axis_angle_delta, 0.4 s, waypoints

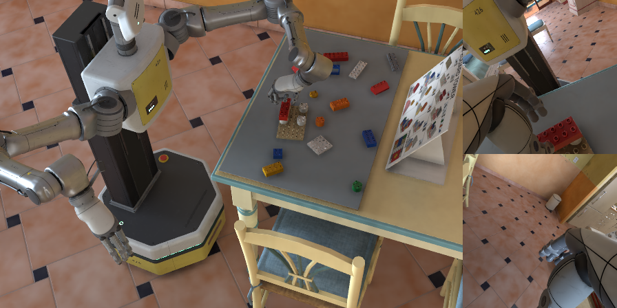R 371 -621 284, 0 0 -100, 90 -43 0, 104, tips 9 -10 133, 25 112 135, 7 113 135, -11 113 131. L 540 185 93, -4 8 -100, 97 26 -2, 39, tips 14 -23 134, 26 -78 135, 7 -78 135, -11 -43 71. Base. Camera 1070 -1174 1608, -31 55 -78, 91 41 -7

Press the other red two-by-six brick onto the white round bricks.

right position: 0.0 0.0 0.0
left position: 2.3 10.5 0.1; rotation: 0.02 -0.05 1.00 29.0; gripper: 4.5; thumb: 0.0 0.2 0.0; index: 0.0 -0.4 0.0; middle: 0.0 -0.2 0.0; ring: 0.0 0.0 0.0
base: 0.0 0.0 0.0
